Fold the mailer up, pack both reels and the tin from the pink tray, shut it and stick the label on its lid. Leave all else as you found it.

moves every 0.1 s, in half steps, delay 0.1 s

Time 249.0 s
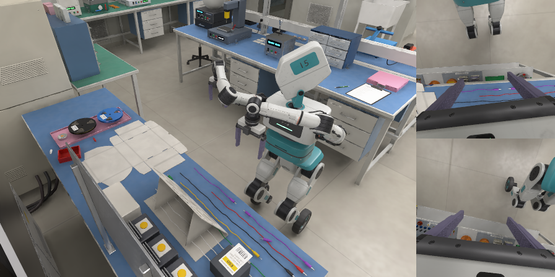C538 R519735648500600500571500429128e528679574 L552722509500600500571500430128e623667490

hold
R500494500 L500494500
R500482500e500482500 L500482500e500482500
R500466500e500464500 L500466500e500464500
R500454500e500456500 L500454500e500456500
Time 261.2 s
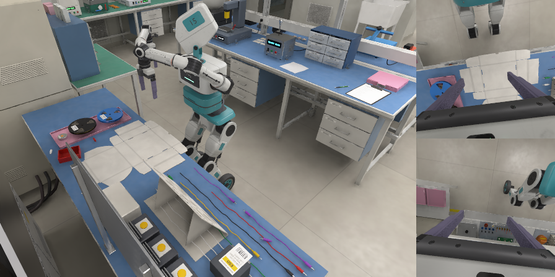C538 R391715763500600500565500424128e394659689 L412702622500600500565500424128e481647597

hold
R497492507506500499460 L498506500504496501460
R482454542535502493460 L492532502527480501460
R462410575569504488460 L484558501551462502460
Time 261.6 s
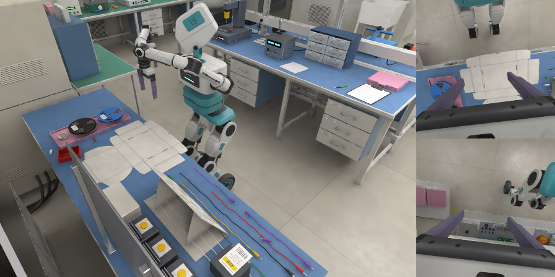C538 R391714764500600502565501424128e394659689 L411703622500600501566501424128e481647596

R452388565584502483500 L481566498564450502500
R450382545588500481500 L482556502565446499460
R447384521588498479463 L483544505564444495476e541574427
R443388499588498479500 L482536503563442490500e546572436
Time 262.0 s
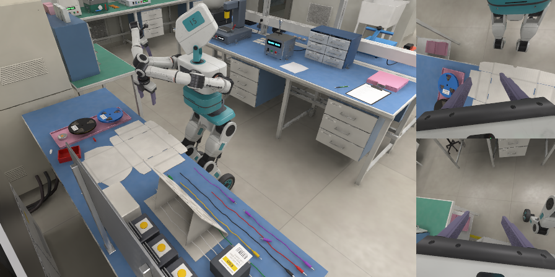C538 R380689778513577562566540437078e392683677 L407716623489588547589530464069e489666575

R440394475590498480500 L483530497562440486500e552570443
R441400457590496480500 L482522493562438484500
R441408438588494481500 L481514487563438479500
R440416424586492483500 L482508481563440477500
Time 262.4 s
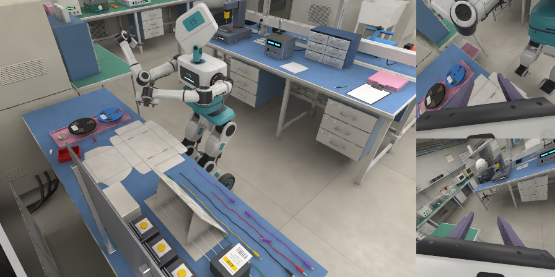C538 R369669773519528594574559467070e394705675 L404722623472564571596525515070e498677566

R443426407587490487500e528622529 L485506474562440475500
R447432394585488487500 L486502468562442474500
R452440381584486490500 L488500462561444470500
R458450370582484492500 L489500455563446469500e557532489
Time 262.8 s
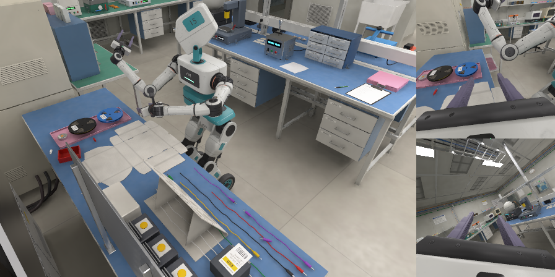C538 R357652753511463592581557513070e400731681 L400723617446536576578488561070e511690560

R464460358580480492500 L491500453563448469500
R470468349580478492500 L494502450563450467500
R481480341578480493500 L498502449563454469500
R488490337576480493500 L502504449563456469500
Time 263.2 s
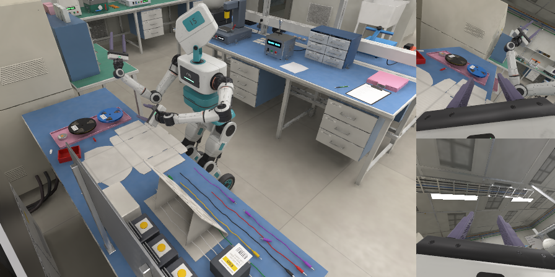C538 R348642722496416555579532553070e405750697 L398723607424518562542440568070e523696557

R498500335574478492500 L504506448561456470500
R506510336574480492500 L506506450561458470500
R515522340572482492500 L509508453562460472500
R520532345570484492500 L512510455560462472500
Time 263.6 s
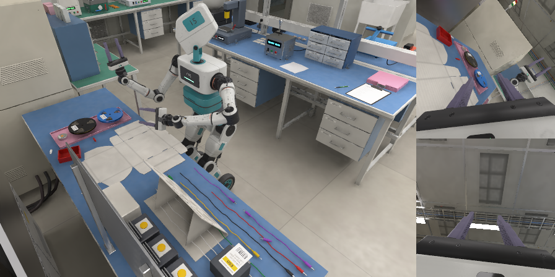C538 R347643685486401501569491572070e406757716 L399725595410513541504408538070e533700558

R526540354566486493500 L514512458558464472500
R528546364564490494500 L517514460558464474500
R529552376564492494500 L517516464558464474500
R529558388562494494500 L520518468556466475500
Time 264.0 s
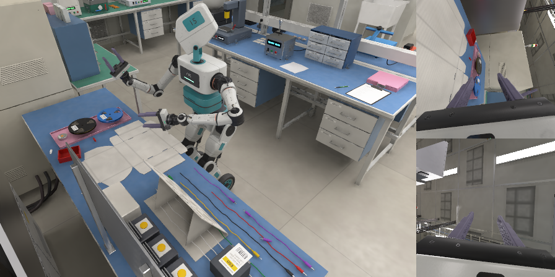C538 R352652653482414452560451564070e401754733 L402727586404518521479403490070e540703558

R530564402560498492500 L521520471552466475500
R528566415558500493500 L523524473552466475500e515516505
R525570428556502495500 L526526475550466476500e511512504
R523572438554504495500 L526528477548466476500e507504503
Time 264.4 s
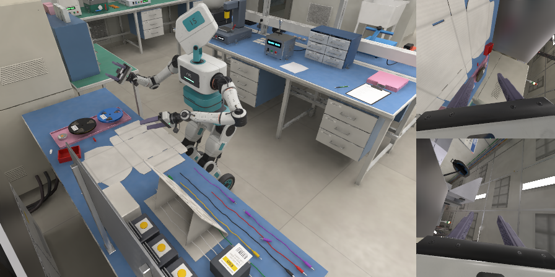C538 R359669628478449417554422533070e390739748 L408733579406533504471425440070e545705560

R523576449552504496500 L529530480546464477500e502500502
R521580459552504496500e459414520 L531534480544464475500e500494500
R520590468554504493500e463418511 L533534481542466473500
R520592476552504494500e471432500 L535534483540466474500
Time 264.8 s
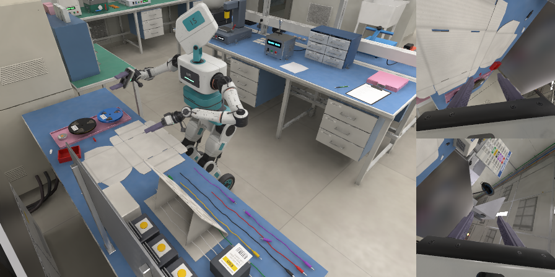C538 R363684618474481405552414503070e384727751 L414739574413548495479452415070e545705560

R522588486548502495500 L536534487536466475500
R523580491544498495500 L533530490530470476500
R517556495532498498500 L523520493519480484500
R512532498518498498500 L513512495511490492500
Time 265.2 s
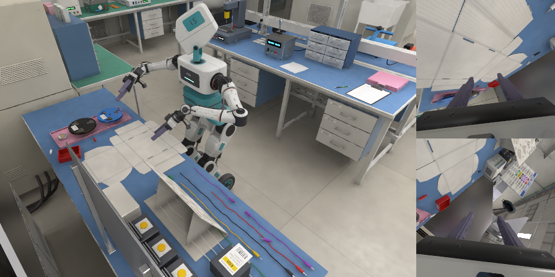C538 R367704615472517406548417471070e379716749 L421746571426566490496481402070e544704559

R506514499508498498500 L506506497505496495500
L502500498
hold
hold
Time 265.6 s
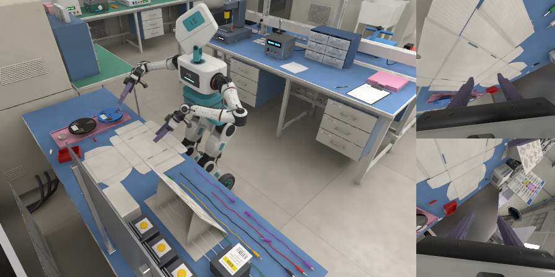C538 R368708614473525407548420464070e379715748 L423748571429570490500486401070e544703559

R517548503526498497500 L522516496514484487500
R534596508550494494500 L543532492528468474500
R544614516560490494500 L555536489530462468500
R548616527564488494500 L557536491530464466500
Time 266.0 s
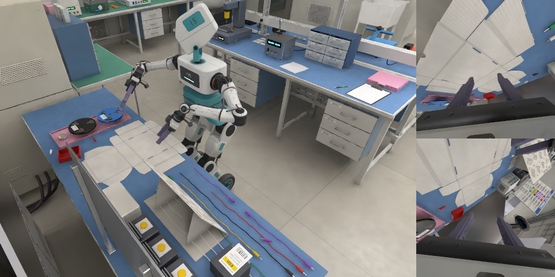C538 R373721615476547415547429447070e377712742 L430752570440579490514498401070e543703559

R553612543566484493500e488476447 L560532494528464464500
R556608554567480491500 L565528497525464462500
R552598567569478490500 L567522499523466461500
R552588577569476488500 L567520501523468461500
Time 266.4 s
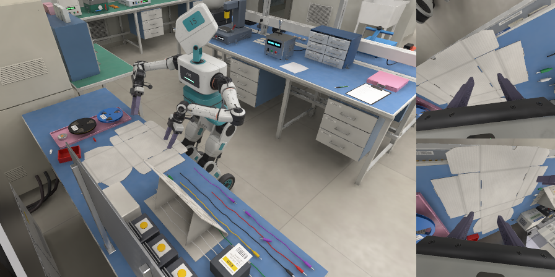C538 R383743624487580441551455427070e375709734 L442758568463593494539510408070e540702558

R549578584569476486500 L572524502522468459500
R543572583564478485500 L570530503519472460500
R525572554541486490500 L543546502511484475500
R508572521516494497500 L515558501e496510501
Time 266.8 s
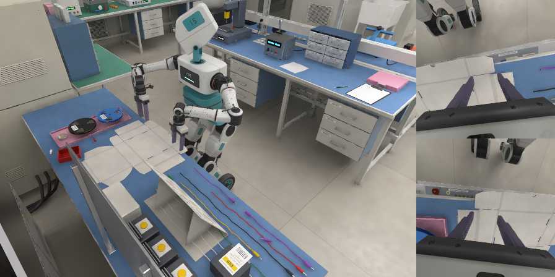C538 R394763643504600491564491423070e375710721 L458764569494600505564508423070e536703558

R503558506 L502550502e496508501
R500536500e502510502 L498530498498500500500e500510502
R500518500 L500516500
hold
